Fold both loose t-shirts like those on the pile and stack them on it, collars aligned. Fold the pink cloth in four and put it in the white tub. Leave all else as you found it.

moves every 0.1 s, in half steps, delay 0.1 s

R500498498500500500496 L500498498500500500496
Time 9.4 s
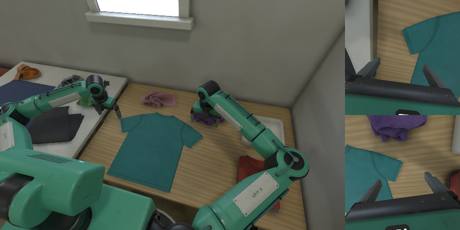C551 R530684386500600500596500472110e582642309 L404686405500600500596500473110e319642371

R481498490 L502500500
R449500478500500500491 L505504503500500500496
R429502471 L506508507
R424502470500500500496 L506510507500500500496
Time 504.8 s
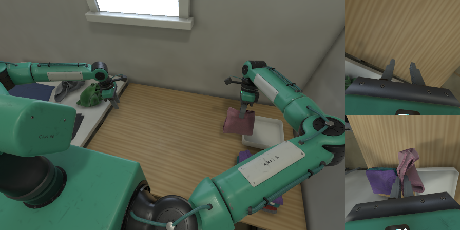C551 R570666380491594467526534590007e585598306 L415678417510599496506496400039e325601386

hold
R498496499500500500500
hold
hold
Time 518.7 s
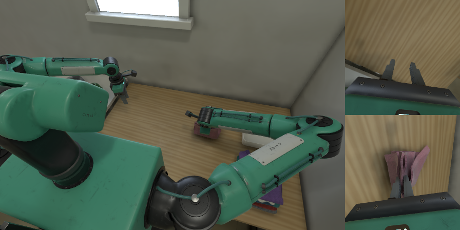C551 R535702391512590541526457586007e595613317 L426678425510599496506496400039e336601394

R492518477510500498500
R494518477510500498500
R495518479512500497500
R495520479511500495500
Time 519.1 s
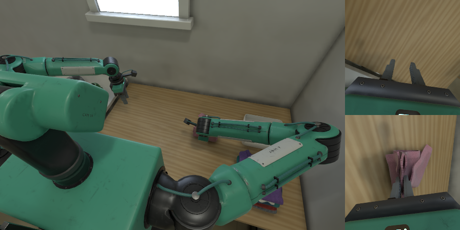C551 R533706387514587548525450583007e596618315 L426678425510599496506496400039e336601394

R495520479509500496500
R495518481510500498500
R497512486
hold
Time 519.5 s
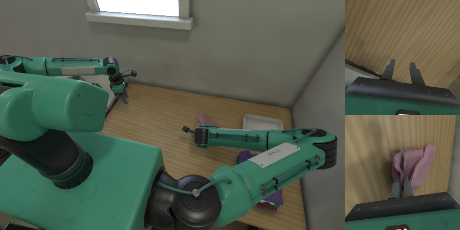C551 R532710383516583554523444579007e596623314 L426678425510599496506496400039e336601394

hold
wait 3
R502498500
hold
hold
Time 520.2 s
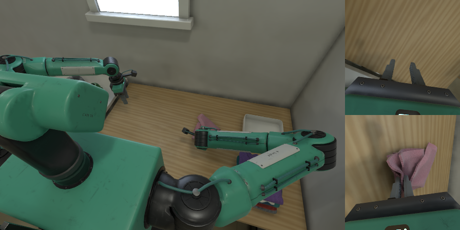C551 R532711382516582555523443579007e596624313 L426678425510599496506496400039e336601394

hold
R500498498502500500510
hold
R499500496
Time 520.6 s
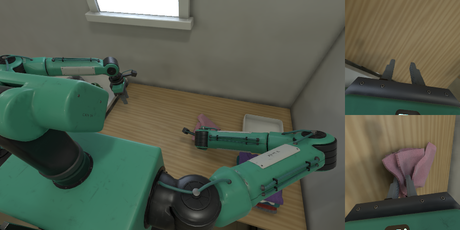C551 R532711382516582555523443579017e596624313 L426678425510599496506496400039e336601394

R499500494
R498498492500500500511
R498498492
R496498491496500501500
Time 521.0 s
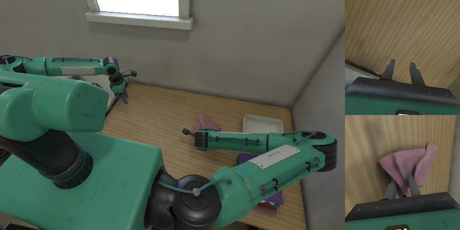C551 R532711381516582555523443579028e596624313 L426678425510599496506496400039e336601394

R494500485488498503500e498484509
R495500479483498504500
R493502473481500505500
R492502469481500505500
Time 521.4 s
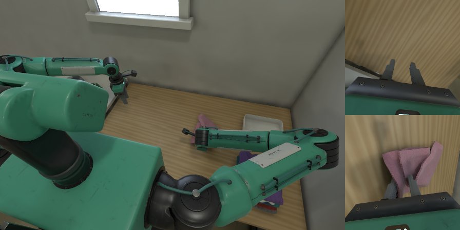C551 R531711378514587547524451584028e596622313 L426678425510599496506496400039e336600394

R490504468481500505500
R493502473483500504500
R495502481483500504500
R497496488483500504500
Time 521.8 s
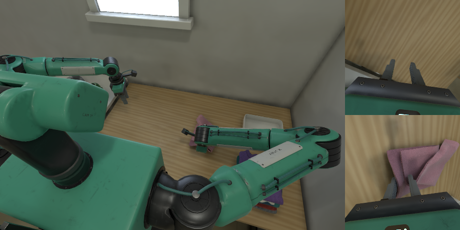C551 R529712372510593535526463589028e597620314 L426678425510599496506496400039e336601394

R497484495485500506500
R500470500489500505503
R500456502488500503500
R500448502488500503500e498462507
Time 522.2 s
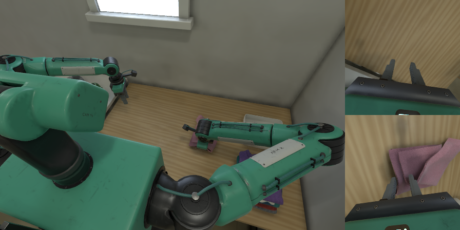C551 R529708372507597525527474593031e597616314 L426678425510599496506496400039e336600394

R500446502488500503500
R501452504488500503500
R501460506488500503500
R502474508490506502503
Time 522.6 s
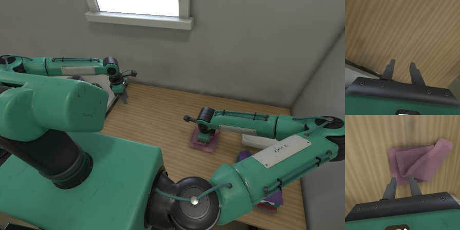C551 R529698373504599516527483595031e597608314 L426678425510599496506496400039e336601394

R502484510494516501500
R501492512497524503500
R502494518497526503500
R502494524497526503500
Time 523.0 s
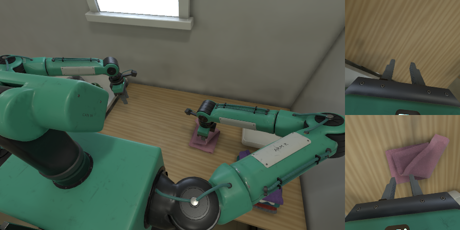C551 R530695376504599511540488591034e596607315 L426678425510599496506496400039e336601394

R501494529497526503500
R502496532497526503500
R503496538497526503500e485494529
R503496543497526503500
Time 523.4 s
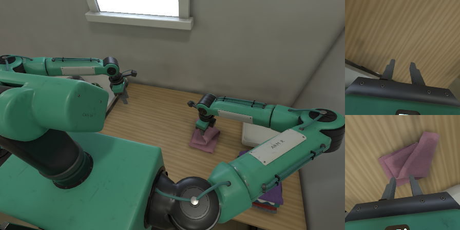C551 R531694382504600508557492582034e594607319 L426678425510599496506496400039e336601394

R501494545497526503500
R502496549497526503500
R505496552497526503500
R504496557499526502500
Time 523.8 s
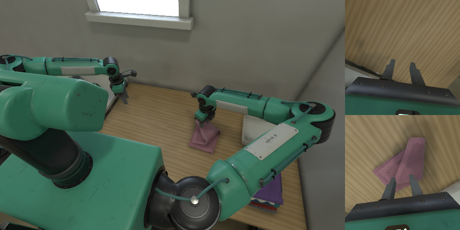C551 R532693393502600504572496569034e590607326 L426678425510599496506496400039e336600394

R503496559498526500500
R503498561497526503500
R504498565497526503500e466508544
R503498551499520502500e470502536
